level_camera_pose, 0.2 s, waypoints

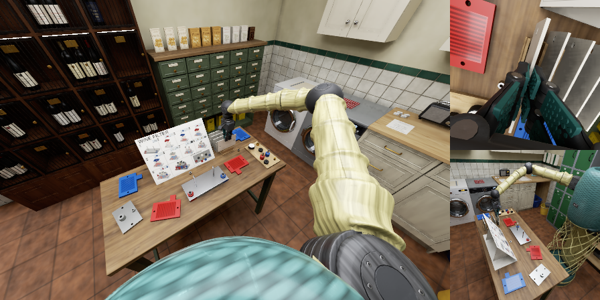R 16 672 803, -1 100 1, -55 -2 84, 3. Base. Camera 817, 0 70 71, 100 0 0
R504668451499600501445498584003 B500500500

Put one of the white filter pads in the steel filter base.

R502663446494599509446489583000
